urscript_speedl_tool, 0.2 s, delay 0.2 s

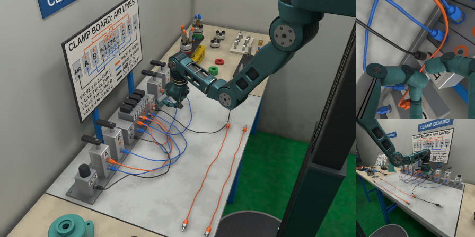R -62 895 1175, -53 83 18, -78 -56 28, 18, tips 0 8 128, 19 11 137, -19 11 136. Base. Camera 973, 0 64 77, 100 0 0

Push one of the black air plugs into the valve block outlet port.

speedl(in_tool([0.000, 0.000, 0.000, 0.00, 0.00, 0.00]), a=5)
rq_move(201)
set_thumb([0.000, 0.032, -0.034])
set_index([0.000, 0.000, 0.000])
set_middle([0.000, 0.000, 0.000])
set_base([0.000, 0.000, 0.00])
